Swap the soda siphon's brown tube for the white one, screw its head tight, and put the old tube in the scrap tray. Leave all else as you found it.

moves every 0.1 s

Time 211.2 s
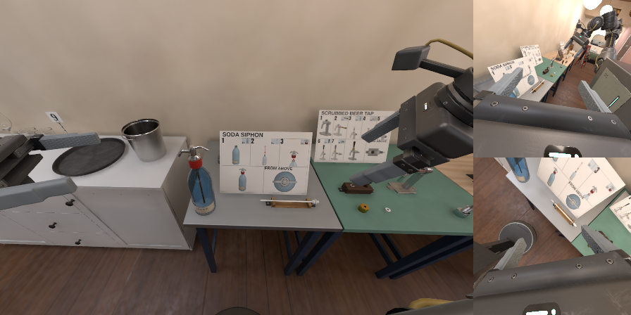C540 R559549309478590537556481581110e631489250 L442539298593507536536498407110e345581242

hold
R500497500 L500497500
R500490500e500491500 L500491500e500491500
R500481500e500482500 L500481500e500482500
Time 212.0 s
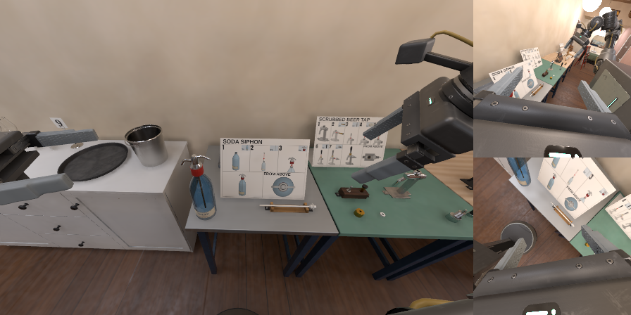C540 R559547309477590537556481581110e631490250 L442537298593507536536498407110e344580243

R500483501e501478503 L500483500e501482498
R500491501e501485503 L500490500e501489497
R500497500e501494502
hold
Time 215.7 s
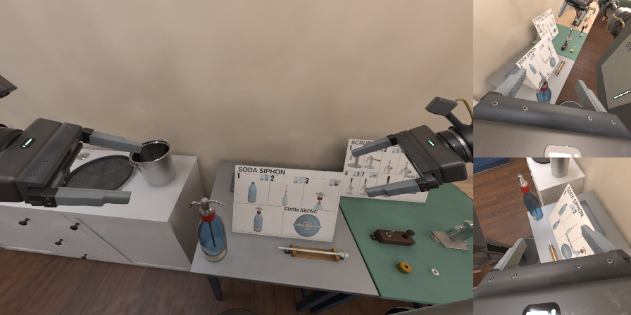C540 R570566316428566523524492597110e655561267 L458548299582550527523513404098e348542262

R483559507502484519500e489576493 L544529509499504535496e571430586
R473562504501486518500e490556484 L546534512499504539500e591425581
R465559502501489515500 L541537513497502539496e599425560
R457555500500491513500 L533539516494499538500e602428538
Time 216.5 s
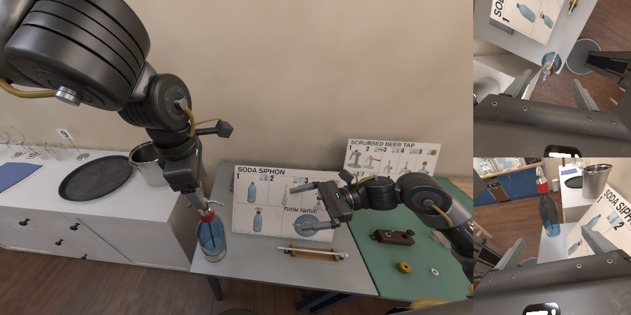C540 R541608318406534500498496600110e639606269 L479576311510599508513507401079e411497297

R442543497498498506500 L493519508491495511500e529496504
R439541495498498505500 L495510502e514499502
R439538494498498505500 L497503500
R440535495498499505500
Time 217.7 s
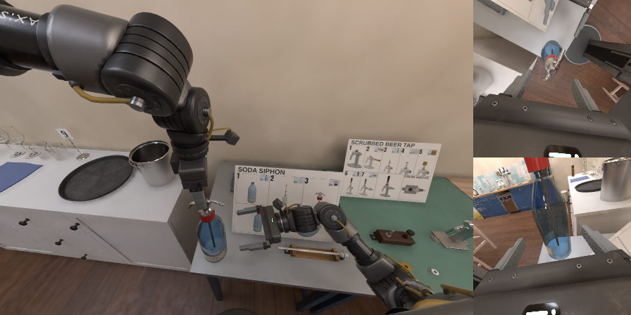C540 R501633314402521493493500600110e606634273 L478581313500600500516500401079e418496298

hold
R492504500 L501507500
R484508500 L502516500
R473511499 L502526500
R468511499 L500532500
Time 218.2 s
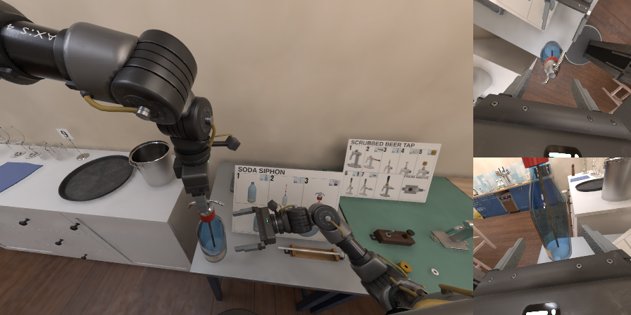C540 R496636315402521493493500600110e601636274 L478586313500600500517500401079e419499301

R463510498 L500535500
R463508497 L499534500500499500496
R464507496 L500532500
R468507497 L500529499500500500489
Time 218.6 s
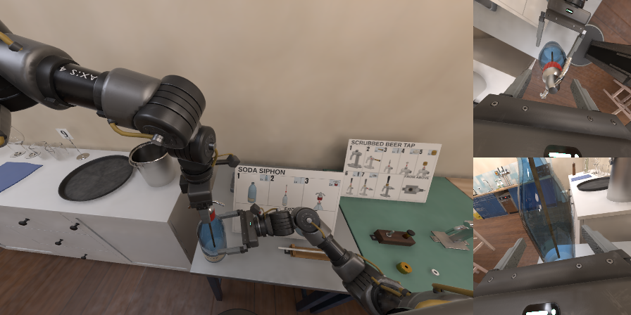C540 R482639313402521493493500600110e590640275 L478599313500600500517500402075e421508307

R474505499 L500524499
R480504499 L500518500
R489502499 L500510500
hold
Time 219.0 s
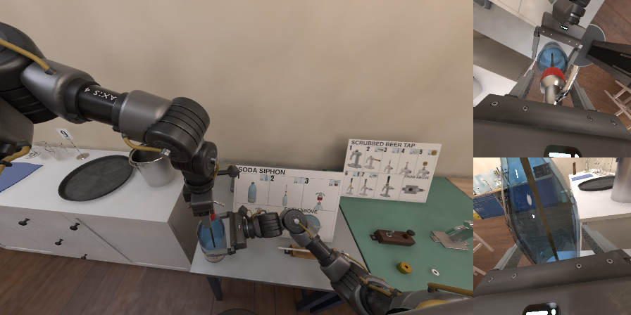C540 R474641313402521493493500600110e584641276 L478607313500600500517500401068e422513310

R500500500
R500500500500500501460
R500500500500500501460
R500500500500500500460
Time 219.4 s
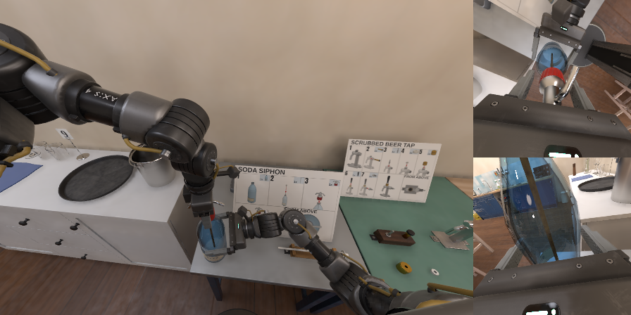C540 R473641313402520493493500600100e583642276 L478607313500600500517500401068e421513310

R500500500500500500460e497501498
R500500500500500500490
R500500500500500500490
R500500500500500500490
R500503500
R500506500
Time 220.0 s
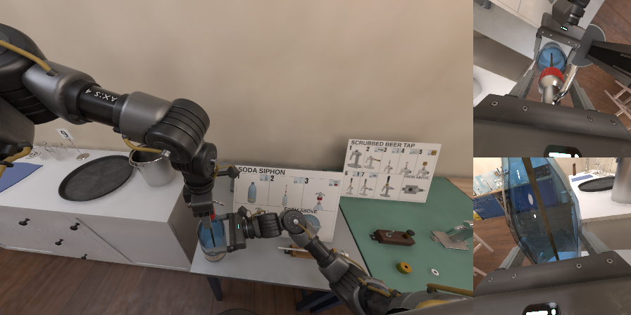C540 R473641313402520493493500600096e583642275 L478607313500600500517500401068e421513310

hold
hold
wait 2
L500500501
L500500502
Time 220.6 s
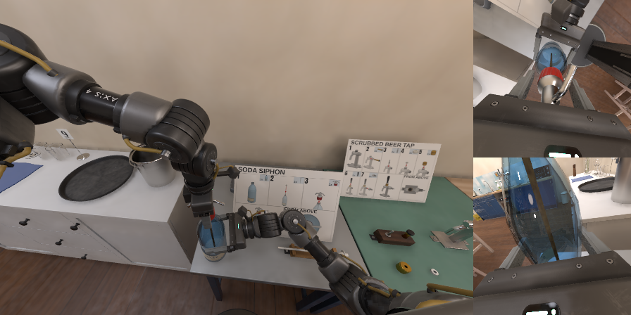C540 R473641313402520493493500600096e582642276 L478607313500600500517500401068e421514310

hold
hold
hold
L499500502500500500494
L499500503500500500460
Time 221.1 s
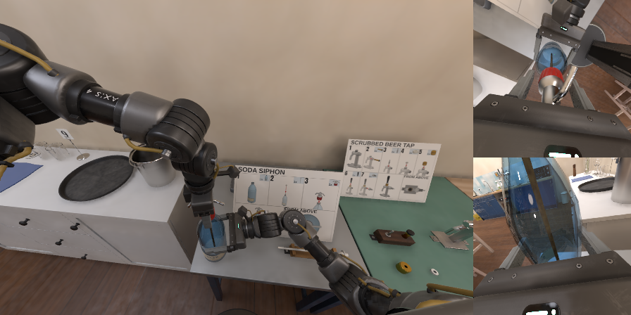C540 R473641313402520493493500600096e582642276 L478607314500600500517500401068e421514310

L499500503500500500460
L499500502500500500460
L499501501500500500460
L499500502500496500490
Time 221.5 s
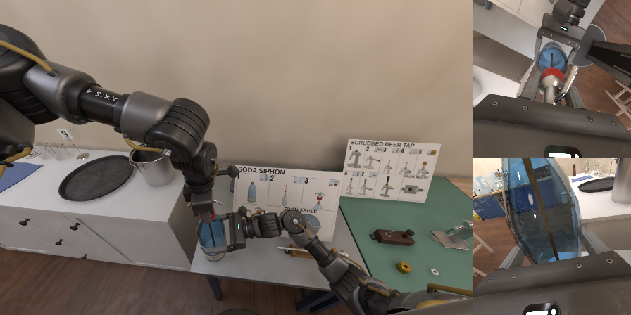C540 R473641313402520493493500600096e582642276 L478607314500600500517500401043e421514310

L499500501500475500490e502499499
L499500502500451500490
L500500502500435500500
L500500501500431500500
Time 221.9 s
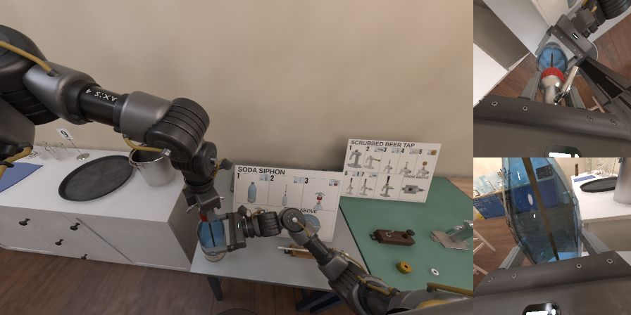C540 R473641313402519491491500600096e582642277 L478607314500600500561500421043e421514310

L500500501500431500500
L500500501500436500540e499504502
L500500501500456500540
L500500500500480500540
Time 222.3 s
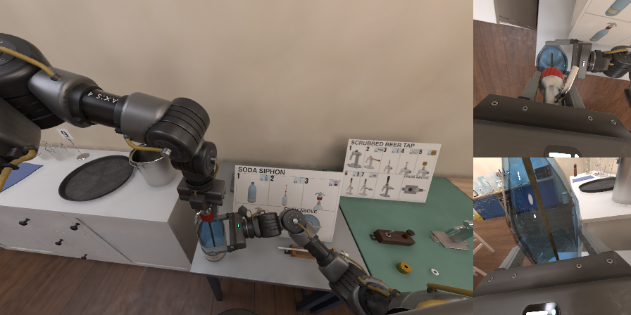C540 R473641313402519492492500600096e583642276 L478607314500600500599500489049e420516311

L500500500500495500540
L500501501500500500536
hold
hold
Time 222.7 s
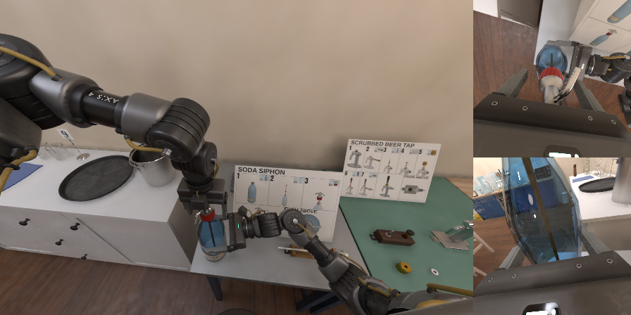C540 R473641313402519492492500600096e582642276 L478607314500600501600500493098e420516311

hold
L499498503500501500511
L494488518500507500500
L486478534500513500500
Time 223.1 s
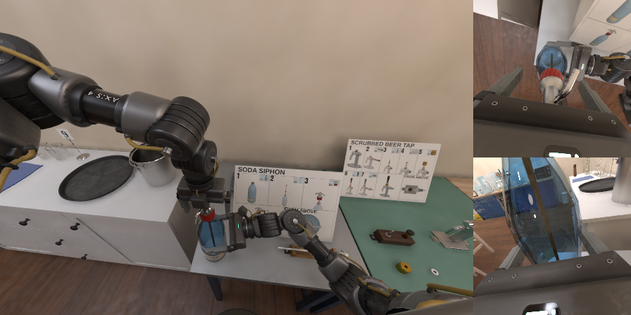C540 R473641313402519493492500600096e582642276 L478605316500600501599500490110e420516311

L472476543499518500500e480480486
L458481539499519500500e475477482
L450488523500519500500e466481480
L450494503501518500500e461489481
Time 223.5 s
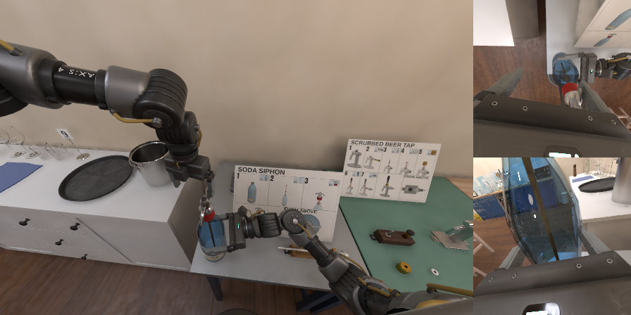C540 R473641313402519493492500600096e582642276 L464598329500600500594500466110e411508305

L462498480501518500500e463493482
L478500465500519500500e473493485
L504500459499519500500
L528500463499520500500
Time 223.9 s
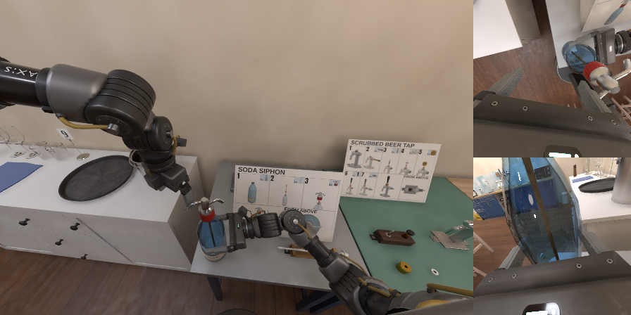C540 R474641313402519493492499600096e583642276 L456597319500600501584500445110e401506300

L548500480500519500500
L558501499500519500500
L556501524499519500500e557500515
L545501543499519500500
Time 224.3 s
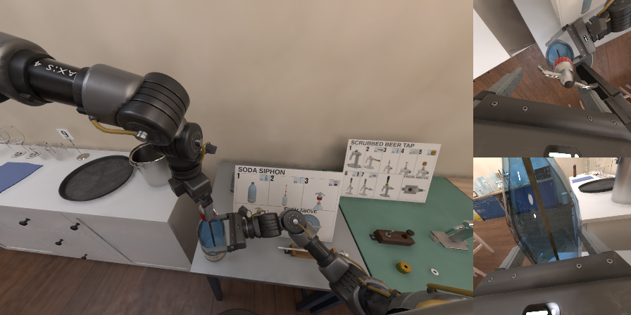C540 R474641314402519493493500600096e583642276 L474597317500600500567500426110e418504305

L522500555500519500500e532508510
L500500556501518500500
L476500546501518499500
L462500529501518499500
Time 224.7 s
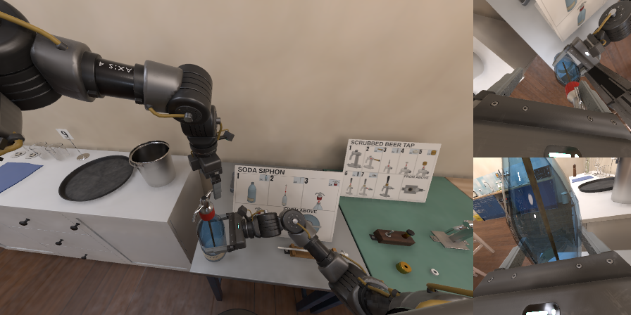C540 R473641313402519493493500600096e582642276 L477597336500600499546500411110e425507307

L457500502501518500500
L464500479501518500500
L482500459500519500500
L504500452500519500500
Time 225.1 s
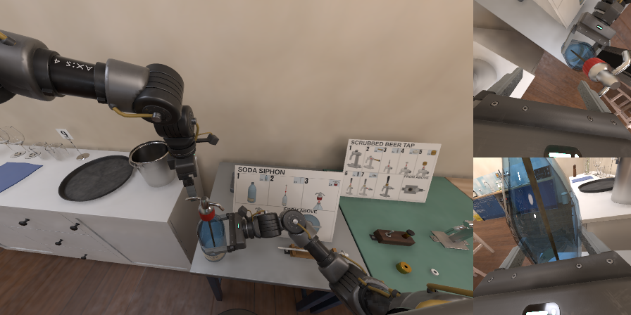C540 R473641313402519493492500600096e583642275 L464597331500600501524500403109e413504303

L530500456500519500500
L549500468499519500500
L560500491499519500500e555496507
L560500513499519500500
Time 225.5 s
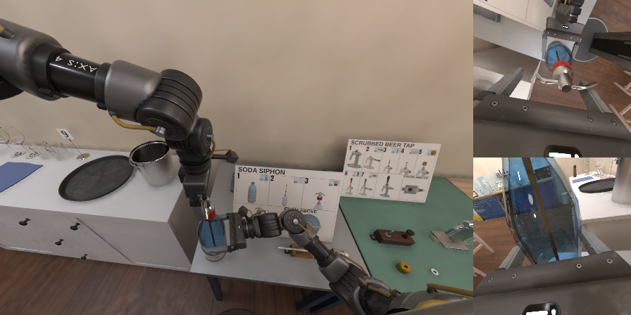C540 R474641313402519493493500600096e583642276 L479597319500600500499500400110e424502304

L547500534500518500500
L528500546500518500500
L501500549500518500500
L480500541500518499500
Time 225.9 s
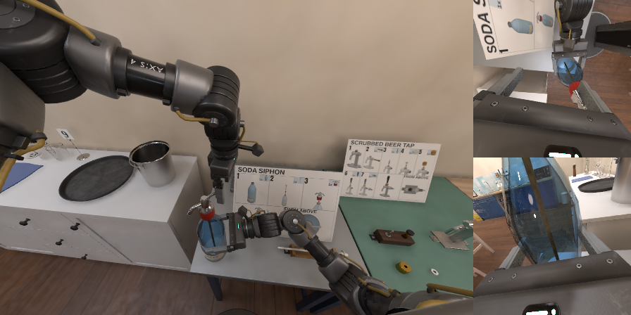C540 R473642314402519493493500600096e582642276 L491596333499600499474499403110e439504306

L463500521501518499500
L457500498501518499500
L463499472501519500500
L477500455500519500500
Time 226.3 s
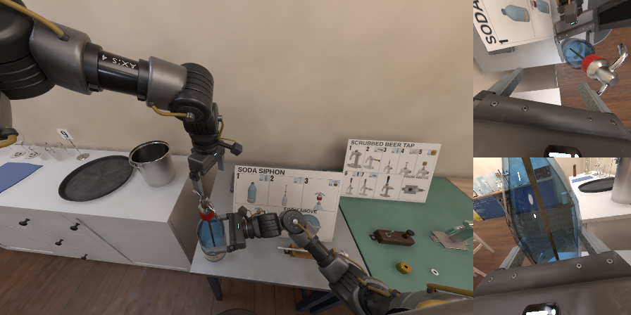C540 R473642313402519493493500600096e582642275 L478596334500600500452500412109e428501304

L498500449500519500500e489486488
R501507500499501499500 L515500453499519500500e506487491
L524499466499519501500e519491494
L523501478499519501500e519496498
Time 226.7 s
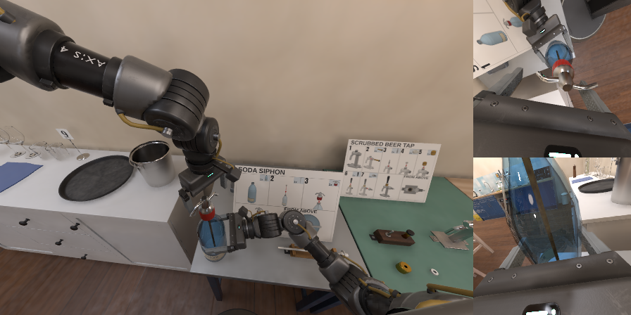C540 R473641313402519493493499600095e583642275 L481596318500600501432500427110e427497300

L507505487499518500500e507499500
L492511491499518499478
L482521496500518499500
L483527500500518500500
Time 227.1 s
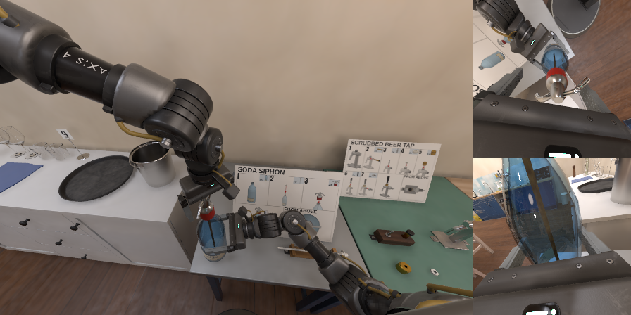C540 R473642314402519493493500600095e582642275 L481600314500600500416500446108e427498301

L489521502500512500500
hold
hold
hold
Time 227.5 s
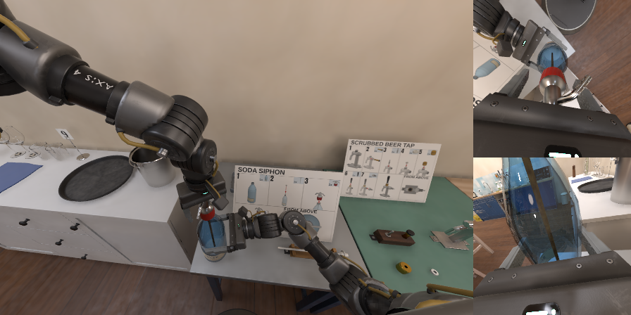C540 R473642313402519493493500600095e582642275 L478605314500600500411500455088e426501303

hold
hold
hold
L500500501500492500474
L500500501500485500460
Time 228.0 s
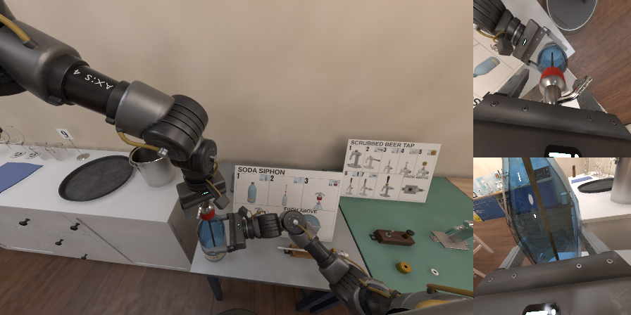C540 R473641313402519493493500600095e582642275 L478605314500600500413500450080e426501303

L500501501500486500460
L499501500500493500460
L499501500500499500460
L500500501500500500460
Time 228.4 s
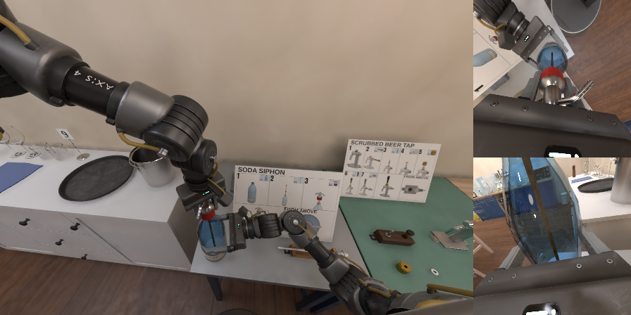C540 R473641313402519494493500600095e582642275 L478605314500600500418500442043e426501304

L500500501500500500490
L500500501500496500490
L500500501500478500490
L500500501500456500500e498503501
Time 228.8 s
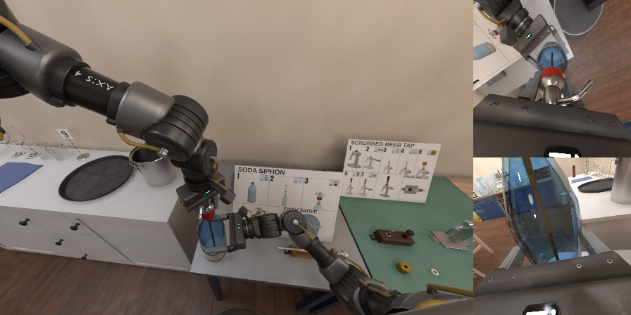C540 R473641313402519494493500600095e582642275 L478605314500600500429500430043e426501304

L500500501500442500500
L500500501500438500500
L500500501500438500500e497505503
L500500501500438500500
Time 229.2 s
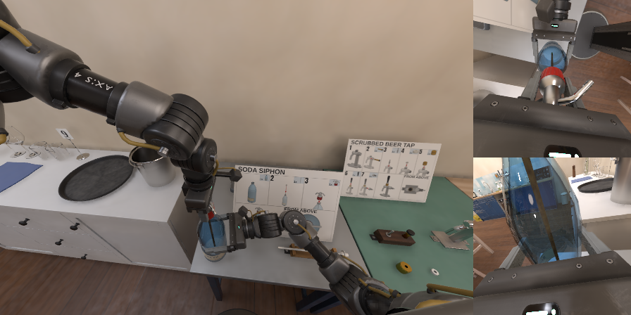C540 R474641313402519493493500600095e583642275 L478605314500600500501500400043e425503305

L500500501500438500500
L500500501500438500500e497505503
L500500501500437500500
L500499501500441500500
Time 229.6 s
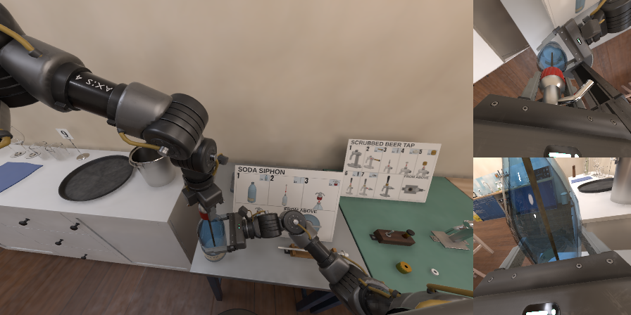C540 R473641313402519494493500600095e582642275 L478605314500600500573500432043e424505306

L500498501500460500500
L500496501
L500496500500496500500
hold
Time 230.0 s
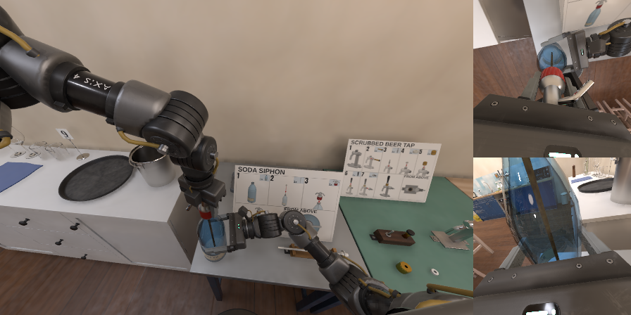C540 R473641313402519494493500600095e582642275 L478603314500600500588500453043e423506306

hold
L499500501
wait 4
L499500500
hold
hold
L499500501
hold
R500505499 L499496501
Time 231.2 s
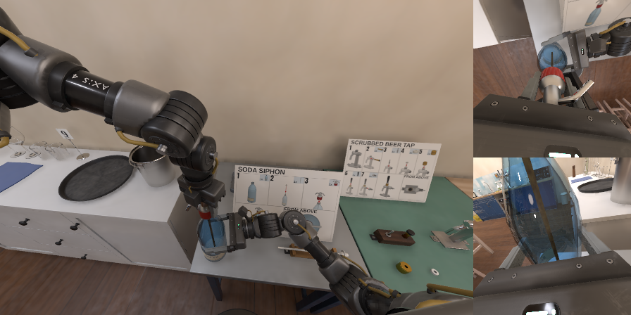C540 R473641313402519494493500600095e582642275 L478603314500600500588500452043e423506306

R500501499 L500489501
R500500499 L500481501
L500475501501499500500e497482488
R500500499500500499514 L502470511503495499500e496480486
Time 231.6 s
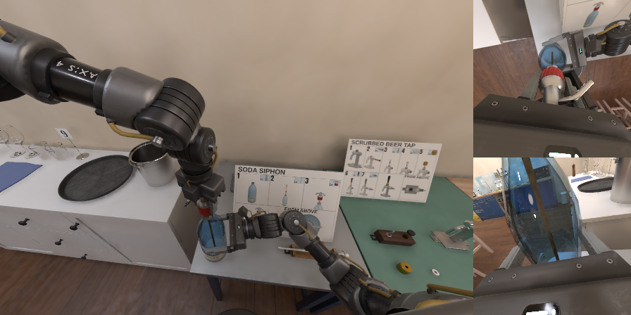C540 R474641313402520494493500600096e583642274 L478597314500600500588500453043e422502303

L505467527506488496500e496483487
L507465544507482494500e497488491
L508465555509480493500e501491494
R503497501 L509465562509480493500e507493496
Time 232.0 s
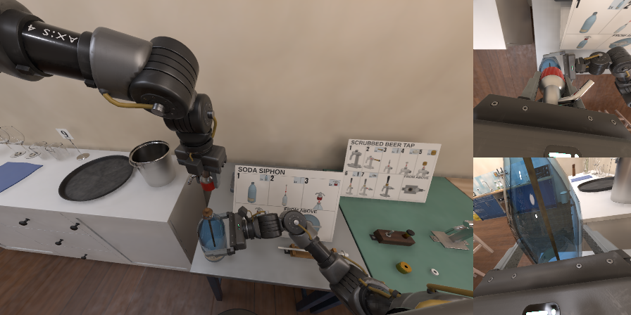C540 R474641313402520494494500600110e583642275 L480585328505599509596497471043e421497299

R509492502 L510465563509480493500
R517485502 L510465561509480493500
R523481501 L511465560509480493500
R524475502501500501500 L511465560509480493500
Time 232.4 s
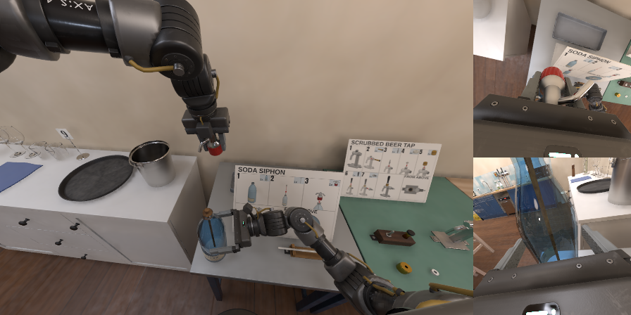C540 R479636313402521494494500600110e587640276 L484571351511597522599490496043e426495299

R522469503502500503500 L510465559509481492500
R518458504503501506500 L508470551509482493500
R513446503503501509500e508493509 L506477538508485493500
R510439501501500509500e504492514 L504487522505490495500
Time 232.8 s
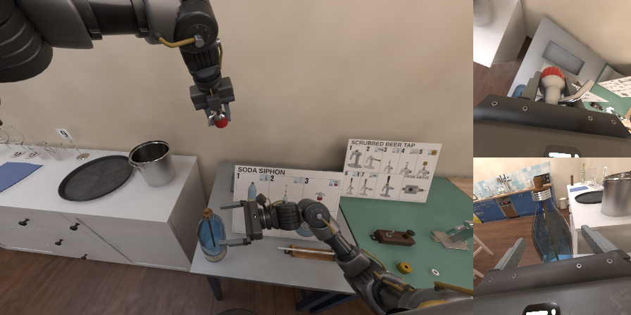C540 R486622315401514495495496600110e593637278 L487560370513593534596480518043e435496300

R511438499499499507500e505489520 L501493510503495497500
R508448498497499504473
R503461498496499503500
R498477498 L501500499
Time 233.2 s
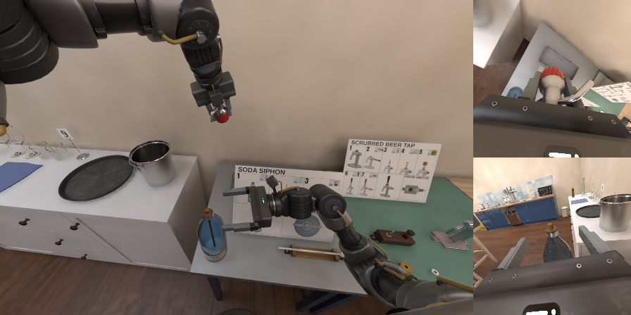C540 R489601314400508494494499600093e595633286 L487558373514592537595477521043e436496300

R497489498
hold
hold
hold
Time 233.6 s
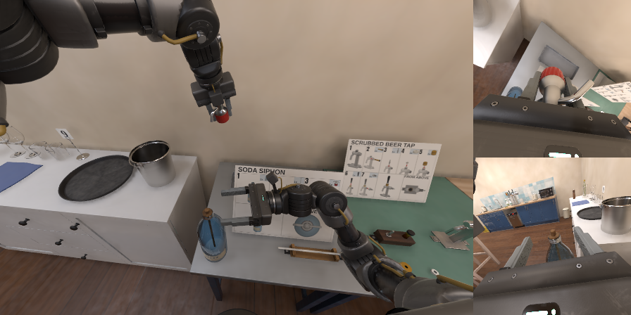C540 R488599314400507494494500600083e594632288 L488558373514592537595477521043e436496300

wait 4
L500500499
hold
hold
hold
R495501500500500500489 L500499499
R489502499500500500477
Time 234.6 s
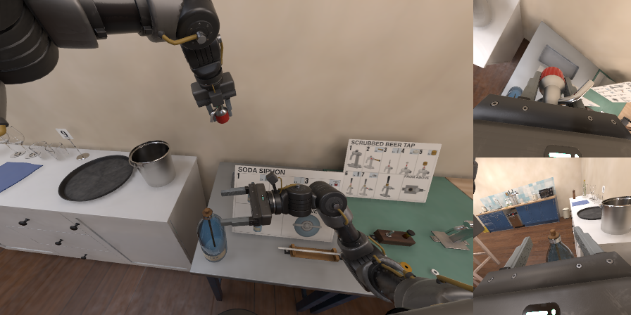C540 R488599314400507494494500600083e594633288 L488558373514592537595477521043e436496300

R484503499
R482503498500500500468
R482503498
R482503498500500500486
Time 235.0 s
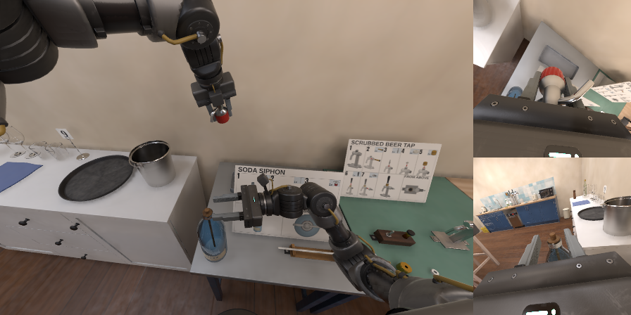C540 R482600313400507494494500600047e588634289 L488558373514592537595477521043e436496300

R484503499
R486503499
R491502499
hold
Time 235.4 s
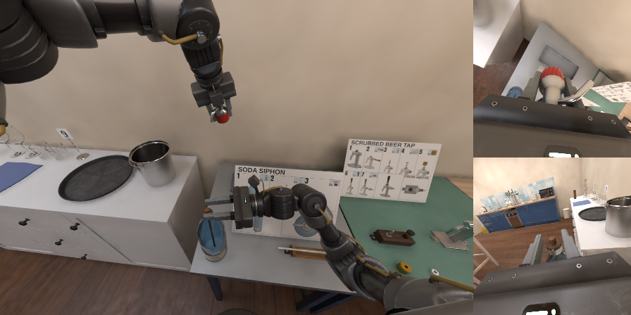C540 R476601313400506494494500600036e583635289 L488558373514592537595477521043e436496300

hold
R500500500500500500464
hold
hold
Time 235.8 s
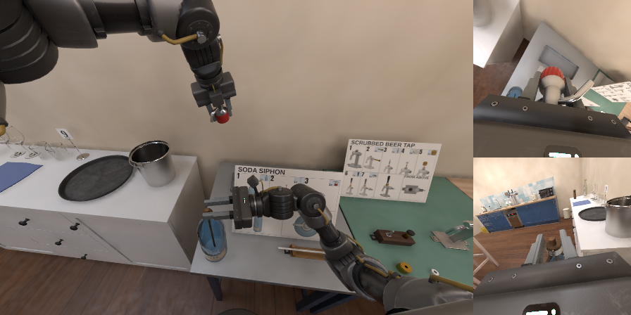C540 R476601313400506494494500600023e583635289 L488558373514592537595477521043e436496300

hold
hold
hold
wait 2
R500490499
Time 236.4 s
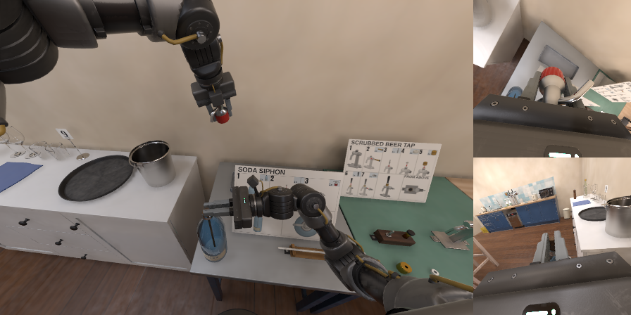C540 R476601313400507494494500600011e583635289 L488558373514592537595477521043e436496300

R500478499
R500461500
R500450500
R500442500e489467545
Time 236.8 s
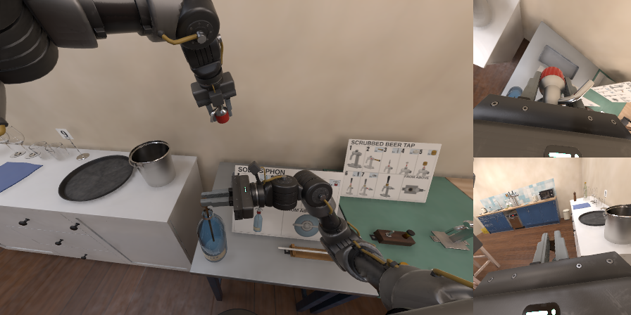C540 R476586313400507494494500600011e581629299 L488558373514592537595477521043e436496300

R500440500
R500440499
R500439499
R500439499
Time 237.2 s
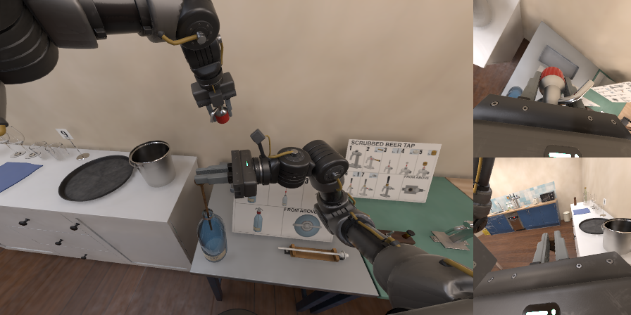C540 R476563313400507494494500600011e577613317 L488558373514592537595477521043e436496300

R500439500
R500439499
R500441500499500500500
R502451504492503496500e507432524
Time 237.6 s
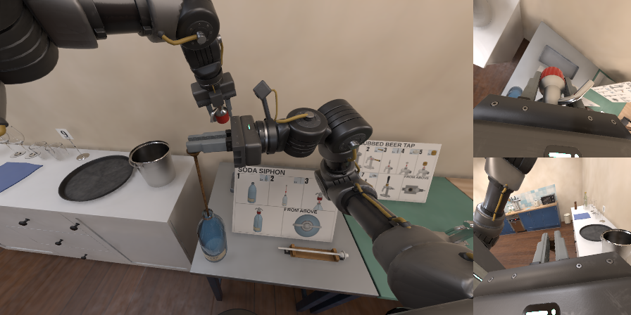C540 R476541313400507494494501600011e575590331 L488558373514592537595477521043e436496300

R506462511482507490500e520422518
R515483523470514483500e540416508
R525499535462521478500e550416498 Le499498500
R534514546457528477500e554422487
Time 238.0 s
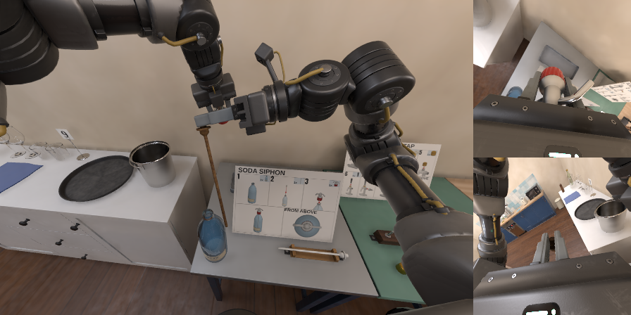C540 R482536323405530506518539590011e587560335 L488559373514592537595477521043e436497300

R538521551456533478500e548426480
R541527554457537480500e540435477
R543531553460539483500e529447478
R544537550464540486500e520458480 L499500500
